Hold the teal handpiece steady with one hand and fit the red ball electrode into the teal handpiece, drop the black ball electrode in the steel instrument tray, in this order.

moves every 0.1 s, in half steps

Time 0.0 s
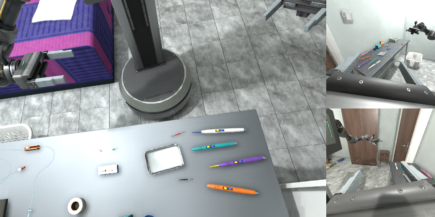C566 R422618340599507512514471405110e328641383 L575619364427507432436530571110e606621475

R500500500500500500495 L500500500500500500495
R506504497501500503500 L495504493501502498500
R519512490501500507476 L485510481503502495479
R540524480502500514500 L471522460508506488500
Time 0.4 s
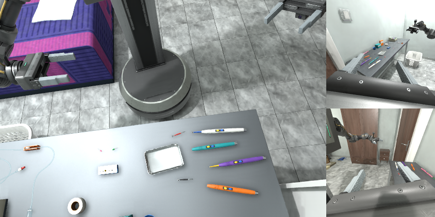C566 R424620339599510512514472405086e328640382 L573621362427510433438531572087e606620473

R561538469501502523500 L455534439514508482500
R577548461500502530482 L446544422516510479483
R584554456503502533500e558478415 L440548415516512477500
R589556454502502535477e561468412 L437550413517512475479
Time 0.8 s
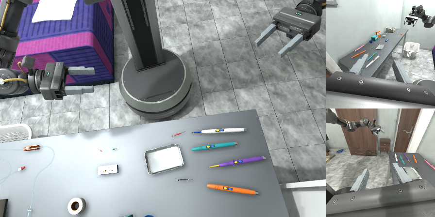C566 R440629331595529512519476405061e337638368 L562629347424526440448531580063e608619455

R589558454502504535500e561456412 L437548413518512473500
R587558455502502535476e567450415 L436548415517512473478
R585556454502502535500e575448417 L436548415516514474500
R587556455502504535500e584444420 L434548414517512475500
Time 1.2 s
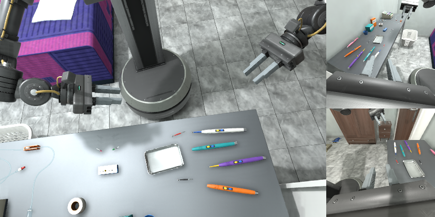C566 R457640322586549512523483404030e351629351 L550639330425545451461529587034e603620428

R588556456501504537500e593440424 L437548413518512473500e451466364
R587556453501504537500e606438431 L437548413518512473500e447446371
R587556453501504537500e616436436 L439548414518512473500e436436372
R585556454502504535500e624436447 L440548417517512475500e425430375
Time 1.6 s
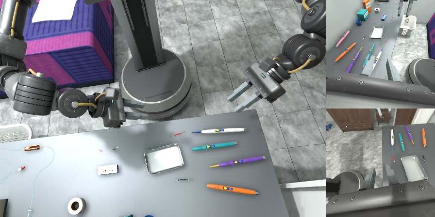C566 R474651313572568512525490404030e371618338 L537649313431563464473524593034e592611402

R587554455502502535500e638436456 L438548416516512474500e406422372
R581552456502502535500e644432469 L441546418516512474500e384420377
R578548459501502532500e651436483 L444544421515510476500e359426382
R567540463501504528500 L452538432514508478500e341438397
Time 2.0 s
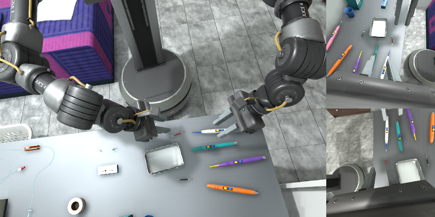C566 R490662305556582513526498403030e398605331 L526658297439576478485516597034e570596377

R551530472500502522500 L462528447509506482500e349460422
R533518483499502515500 L478514464506504489500e387480453
L489506483503502495500
R507502499 L497502494
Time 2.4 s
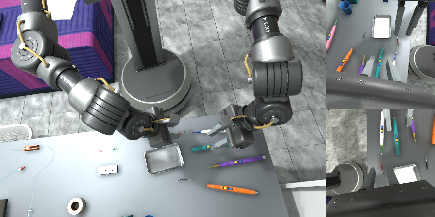C566 R496665302548587512525500403030e417599333 L522660291444581482489514598034e547591366

L498502499
hold
hold
hold
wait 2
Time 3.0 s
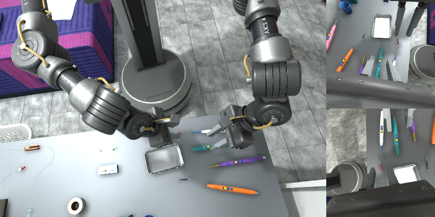C566 R496665302548587512524500403030e417599333 L522661291444581482489514598034e547591366

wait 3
R504508502500502500496 L494510499
R507520504500506500487 L486522497500500500494e499512502
R512536504500510500500 L477538493e494520499
R512544502500512500500 L473546491e491524500
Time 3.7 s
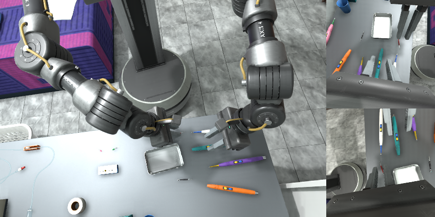C566 R497669302549587510521500402017e417602333 L520665290444581483489513598027e546593366

R512542504500510500500 L477546493497500501500
R506532501 L484538496
R504520502 L494530499
R502512501 L498524499500500500500
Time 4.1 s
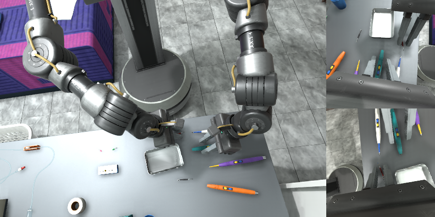C566 R499675302549587508517500401017e418606335 L516672289444581482489514598028e544598366

L501518498
L500512500
L500508500
R500504500500500500500
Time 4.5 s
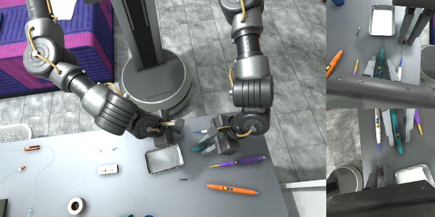C566 R499676302549587508517500401017e418607335 L516675289444581482489514598027e542600366

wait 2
R498502499 L500502500
R498500499500500500483 L500500500500500500473
L500498500
hold
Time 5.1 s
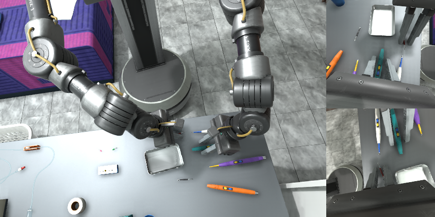C566 R499676302550586508517500401009e417607335 L516675289444581482489514598024e542600366

hold
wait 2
L500500500
hold
hold
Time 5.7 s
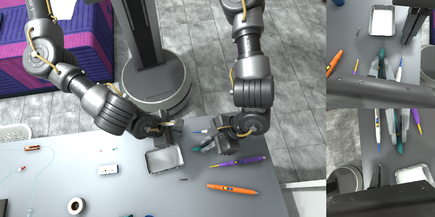C566 R499676302550586508517500401003e417607335 L517675289444581482489514598012e542600366

R500490500 L499488502
R499476502498500499500 L498476504503500499500
R496458503492500498500 L495454509506498501500
R491446504485498499500 L490442520513498505500
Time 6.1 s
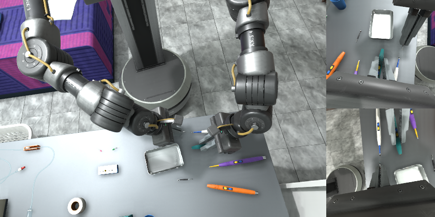C566 R498670303550586505517496401003e415605334 L516669290444581483488512599012e544596366

R486446506477496497500 L483438534521496507500
R480452508471496496500 L476446546529496508500
R478464509464496495500 L473458551535496511500
R478472509463494494500 L472468553536494512500
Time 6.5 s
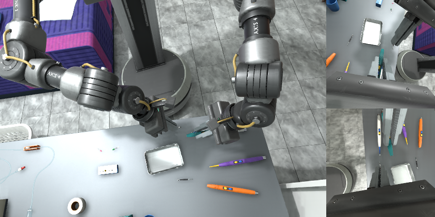C566 R495662304552585491519478404003e402604331 L512660297440580495485495599012e546589366

R477478510463494494500 L472472553536494512500
R478478509464496495500 L472472553536494512500e486490497
R478476509463496494500 L472472553535496511500e488490494
R478476509463494494500 L475474548532496512500e492494498
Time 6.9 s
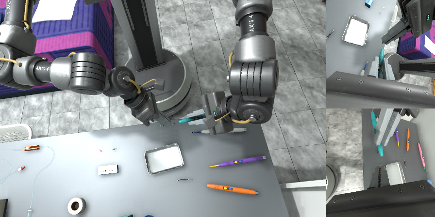C566 R490657306556577469521451415003e391606331 L506654309433573513482467593012e544586365

R477478510463494494500 L481480537525496508500e500494500
R478478511462496496500 L486486527517498507500e498498499
R478476511463496497500 L493492514510498503500
R481476510464496495500 L497498505504500502500
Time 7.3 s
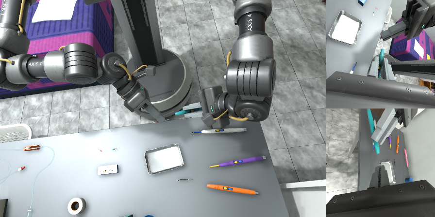C566 R485652308559565453521431431003e382609333 L504651313430569519482457588012e543585365

R490482511471496496500
R499488511477496497500
R513492509486498497500
R522498509
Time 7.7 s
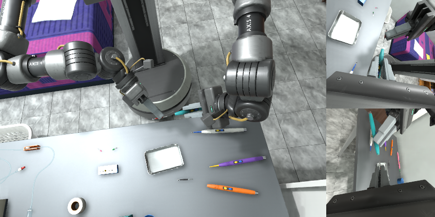C566 R486650310562557446521421442003e378612334 L504651313430569519482457588012e543586365

R523502507
R518502505
R510500503
hold
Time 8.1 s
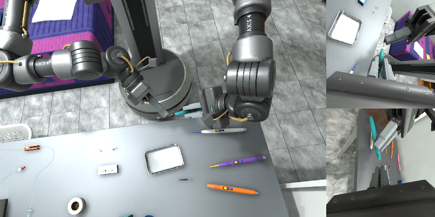C566 R489650310562557445521421442003e382613334 L504651313430569519482457589012e543586365

hold
hold
hold
R500500500
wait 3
R502500501499498502500
R504500500499496502500
R506500501499496502500
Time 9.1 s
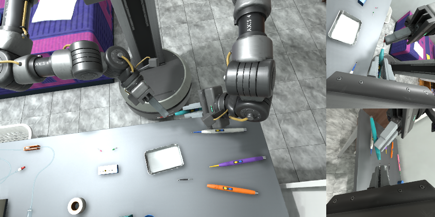C566 R489650310562557446522421442003e382613334 L504651313430569519482457589012e543586365

R506500501501496503500
R508500502
R508500502
R508500502
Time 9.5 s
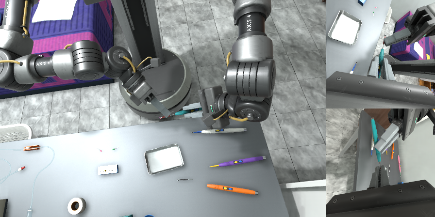C566 R491650310562558447524422442003e383612333 L504651313430569519482457589012e543586365

R508500502
hold
hold
hold
R504500502
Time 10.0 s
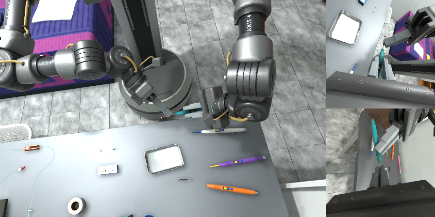C566 R492650311562558447524422442003e384612333 L504651313430569519482457589012e543586365

R510500503
R516502504
R518502505
R518502505
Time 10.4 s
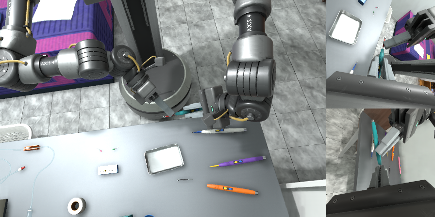C566 R494651311562558447524422442003e387612333 L504652313430569519482457588012e543585365

R520500506
R521500507
R521500507
hold
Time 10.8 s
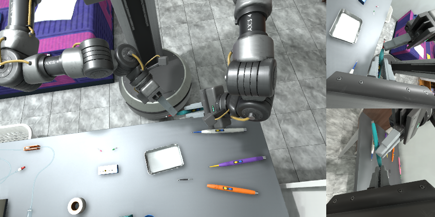C566 R496651311561558446524422442003e390612333 L505652313431570519482457588012e543585365

hold
R504500505
R498500504
R493500501
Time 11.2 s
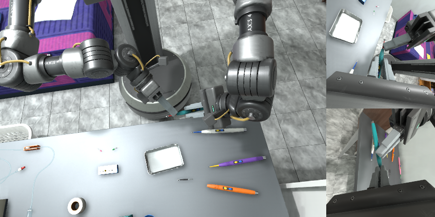C566 R495651311561558446524422442003e389612333 L505652313431569519482457588012e543585365

R491500500
R494500499
R496500500
hold
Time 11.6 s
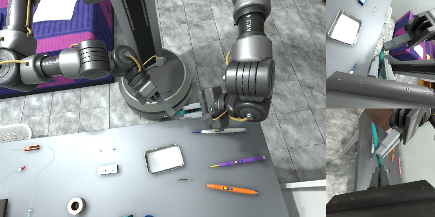C566 R494651311562558447524422442003e387612333 L504651313430569519482457588012e543586365

hold
hold
R496500500
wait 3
R498500499500500500519
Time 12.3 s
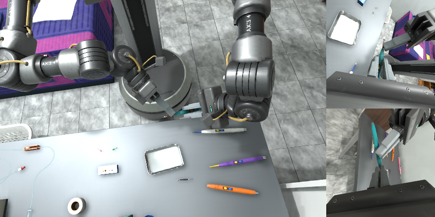C566 R494651311563558447524422442003e387612333 L503651313430568519482457588012e543586365

hold
hold
hold
hold
hold
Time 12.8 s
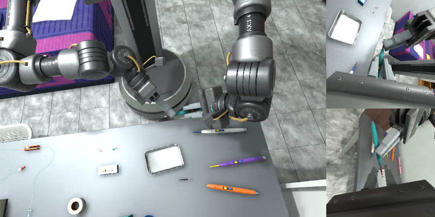C566 R494651311563558447524422442022e386613333 L504651313430569519482457589012e543586365

R492496503
R481490506
R472486501504502497500
R471486494512506495500
